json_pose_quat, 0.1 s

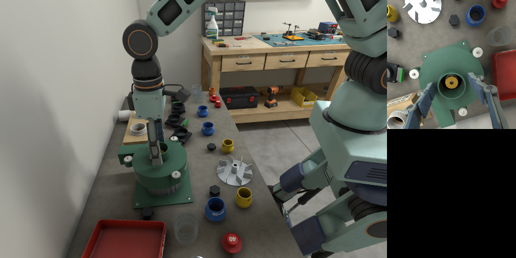R 547 153 145, 0 0 -100, -26 97 1, 76. Base. Camera 356 551 505, 18 -80 -57, -98 -21 -2
{"arm": {"position": [0.547, 0.153, 0.145], "rotation": [0.002, 0.129, -0.992, -0.003], "gripper": 0.076}, "base": [0.000, 0.000, 0.000]}

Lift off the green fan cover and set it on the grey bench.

{"arm": {"gripper": 0.036}}
